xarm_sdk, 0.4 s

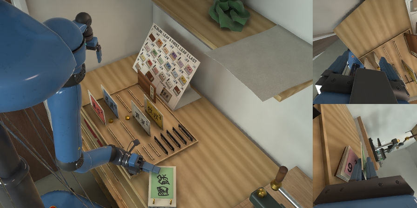R 245 -441 864, 11 -99 -8, -20 -10 97, 14. L 596 125 1025, 0 0 -100, 26 -96 0, 94. Base. Camera -505 -810 2136, 62 31 -72, 46 -89 1
right.set_servo_cartesian([245.5, -441.4, 863.9, 94.5, -12.2, 5.1])
right.set_gripper_position(123)
left.set_servo_cartesian([596.3, 125.1, 1025.5, 179.9, -0.1, 15.3])
left.set_gripper_position(850)
base.move(0.0, 0.0, 0.0)

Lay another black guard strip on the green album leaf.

right.set_servo_cartesian([242.7, -372.2, 869.5, 97.0, -15.2, 2.3])
left.set_servo_cartesian([596.2, 125.0, 1025.5, 179.9, -0.1, 15.3])
